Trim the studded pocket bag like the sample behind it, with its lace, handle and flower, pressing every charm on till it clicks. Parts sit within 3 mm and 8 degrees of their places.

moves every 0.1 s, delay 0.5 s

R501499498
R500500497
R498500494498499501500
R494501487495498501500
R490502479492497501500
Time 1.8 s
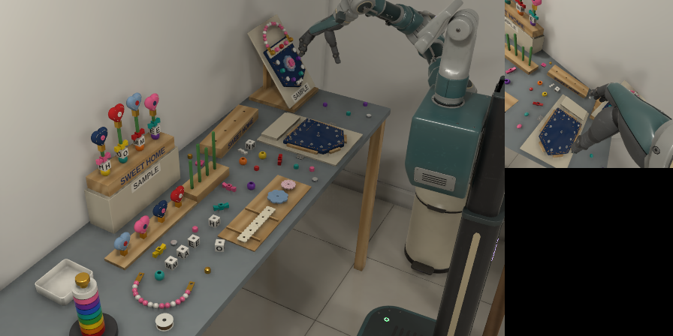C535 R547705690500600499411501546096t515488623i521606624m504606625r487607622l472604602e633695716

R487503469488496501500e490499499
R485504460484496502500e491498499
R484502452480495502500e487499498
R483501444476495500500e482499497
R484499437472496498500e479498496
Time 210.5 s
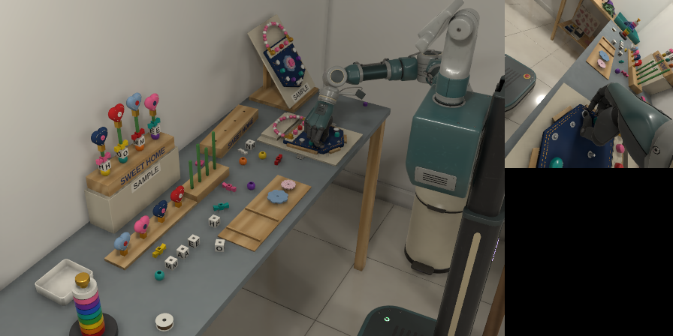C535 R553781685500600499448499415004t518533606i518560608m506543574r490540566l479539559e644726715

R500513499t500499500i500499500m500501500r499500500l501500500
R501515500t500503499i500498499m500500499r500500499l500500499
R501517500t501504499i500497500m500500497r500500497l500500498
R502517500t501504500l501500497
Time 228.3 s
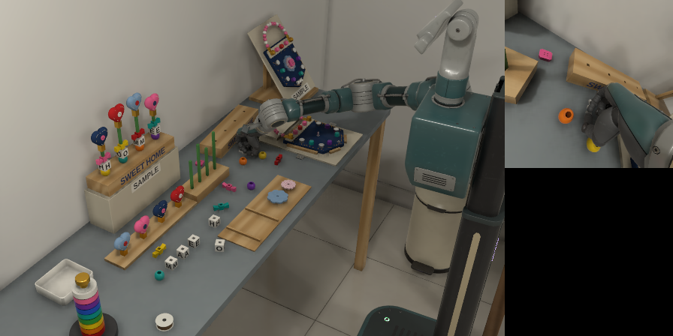C535 R493789679500600499434501575000t518537606i519557607m506543574r490540566l479539560e588741694

R504499495i500499500
R503499495
hold
hold
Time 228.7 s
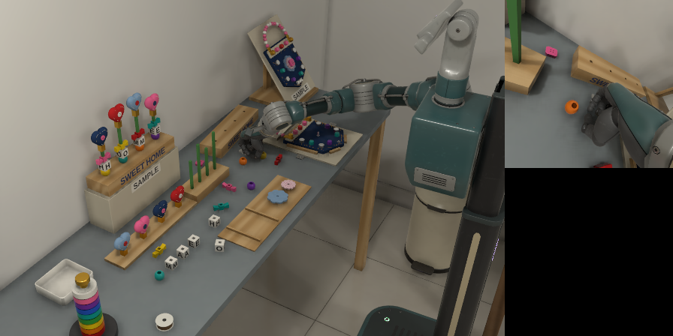C535 R496789676500600499434501575000t518537606i519557608m506543574r490540566l479539560e588742695

hold
R500492499
R500486499
R500484499
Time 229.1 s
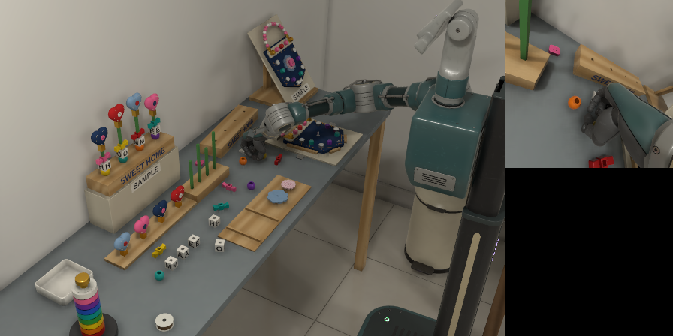C535 R497789674500600499434501575000t518537606i519557608m506543574r490540566l479539560e589743695

R501487499
R501492499
hold
R500499499
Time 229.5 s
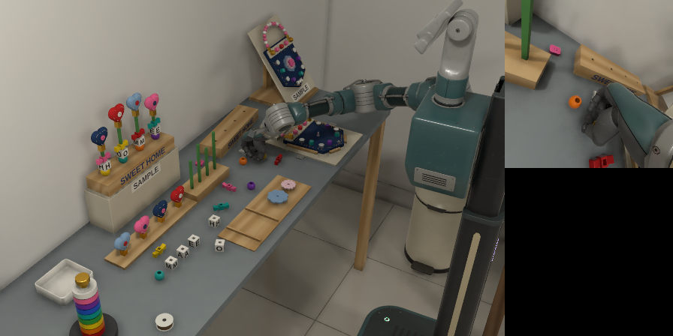C535 R497788673500600499434501575000t518537606i519556608m506543574r490540566l479539560e589742695

hold
R500499499501499501500t500497500i500503500
R499498500502494501500t500492500i499508499
R498497502503487501500t500493500
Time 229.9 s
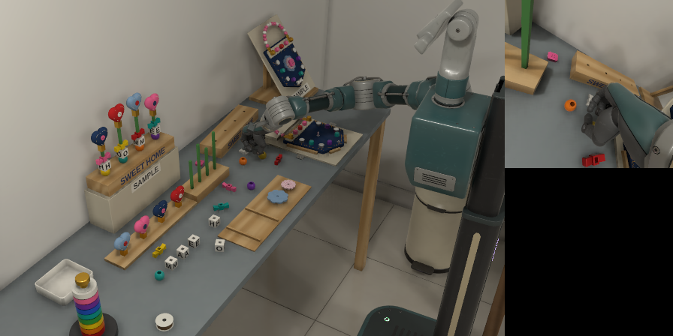C535 R497783673500600499434501575000t518537606i519556608m506543574r490540566l479539560e588740695

R497497503504483501500e509493510
R497498504504482501500
R497498504504482501500
R497499503504482501500
R496499503504482501500
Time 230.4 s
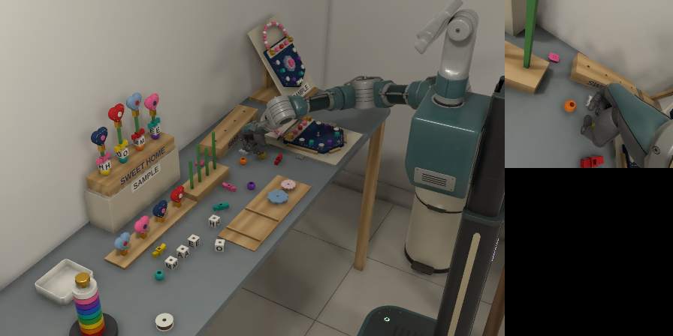C535 R497782674499600501429499571005t518532606i518562608m506543574r490540566l479539560e589740696

R496500504504482501500
R497500504505483500500
R497499504505483500500
R496499503505482500500
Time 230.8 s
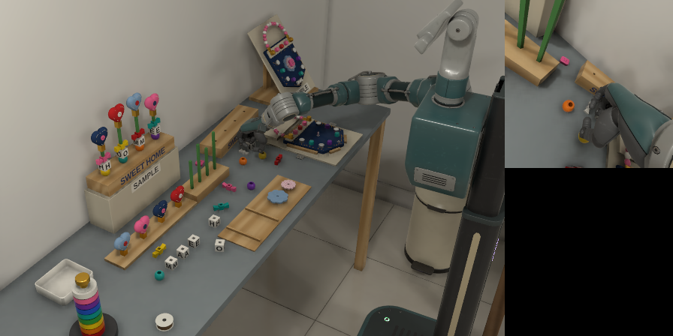C535 R495782676497600506414495550009t518530606i518564607m506543574r490540566l479539560e593738700

R496499504504482499500e503491505
R497500504505483499500e502489505
R497499504505483499500e502491504
R497500503505482498500
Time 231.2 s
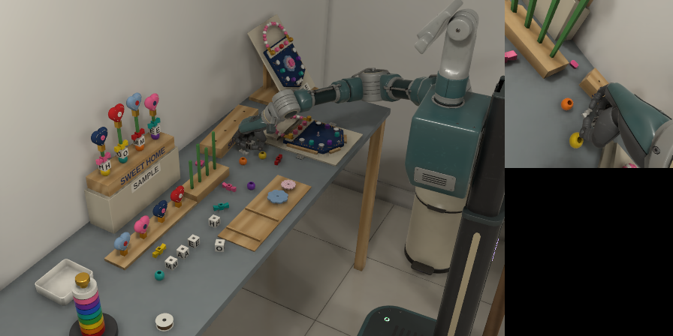C535 R493782679495599512404492526009t518530606i518564607m506543574r490540566l479539560e596736702

R496499503505482498500
R496500504505483498500
R497500503505483498500
R498502502505486499500
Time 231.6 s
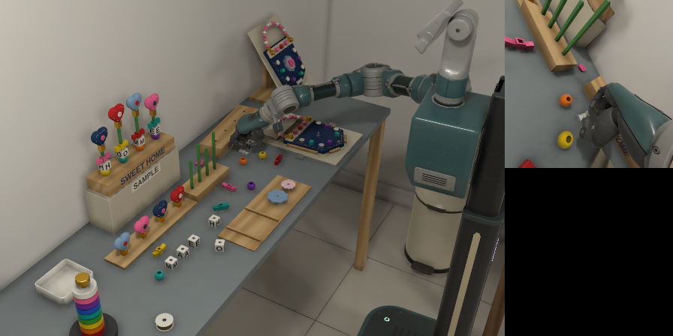C535 R491782681492598517400492499009t518530606i518564607m506543574r490540566l479539560e597733704

R498503501504490499500
R499502500
hold
hold
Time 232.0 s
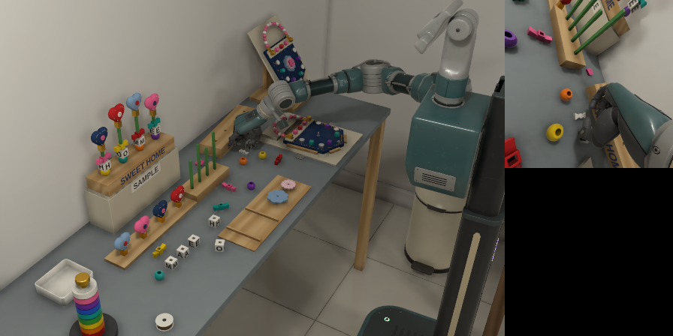C535 R490782683490597522404496474009t518530606i518564607m506543574r490540566l479539560e597730705

hold
R501500499
hold
R502501499
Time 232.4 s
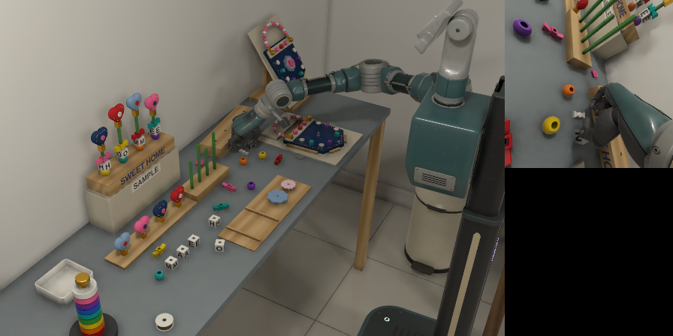C535 R489783684489596524407499462009t518530606i518564607m506543574r490540566l479539560e596729705

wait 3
R499505498500500499500
R499510498
R500513498
R500512499
R500510499
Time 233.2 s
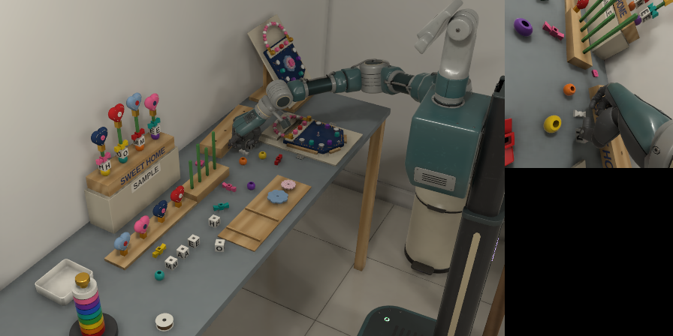C535 R489783684489596524407499462009t518530606i518564607m506543574r490540566l479539560e596729705

R500506499
hold
R501500499
Rt500503500i500498500
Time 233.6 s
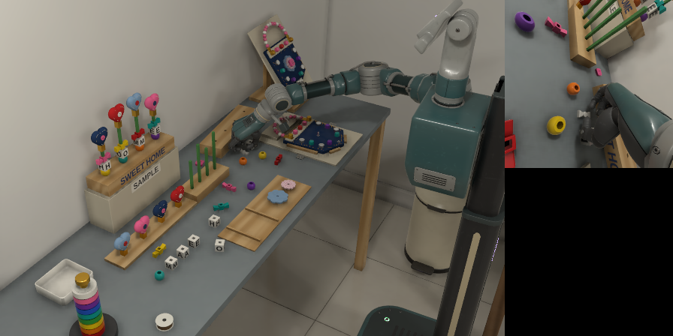C535 R489787684490596524407499462009t518530606i518564607m506543574r490540566l479539560e596731704

Rt500505500i501496500
Ri501496500
Ri500496500
Ri500496500
Rt500501500i500496501
